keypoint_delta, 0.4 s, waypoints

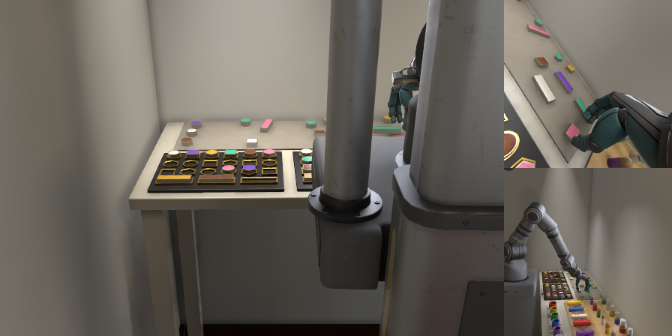R 308 379 1042, 0 100 0, -18 0 98, 32, tips 12 17 105, 18 62 105, 3 62 105. Base. Camera 430, -1 42 91, 100 2 0

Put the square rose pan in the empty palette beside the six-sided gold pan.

R500521500499501505502500497t500500500i500500500m500500500 B500500500
